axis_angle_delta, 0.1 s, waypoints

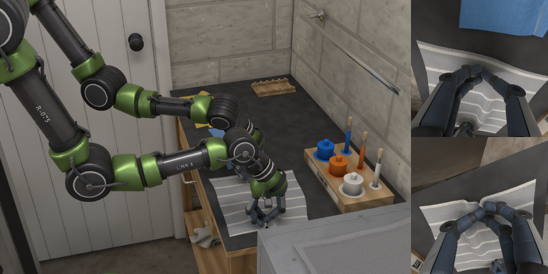R 598 -238 816, -2 0 -100, -97 25 2, 0, tips 0 2 141, 12 15 143, -12 -1 145. L 607 -49 818, -1 0 -100, 100 6 -1, 0, tips 0 12 146, 12 -5 147, -12 0 147. Base. Camera 277 -1118 1649, 17 83 -53, 97 -22 -5

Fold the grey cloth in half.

right position: 0.0 0.0 -0.2; rotation: -0.99 0.08 -0.08 0.5; thumb: 0.0 1.9 -1.3; index: 0.0 -1.0 -0.4; middle: 0.0 -2.0 -1.2
left position: -0.2 0.0 -0.4; rotation: 0.05 0.48 0.88 0.7; thumb: 0.0 -2.6 -1.5; index: 0.0 1.9 -1.1; middle: 0.0 1.9 -1.1
base: 0.0 -0.1 0.0
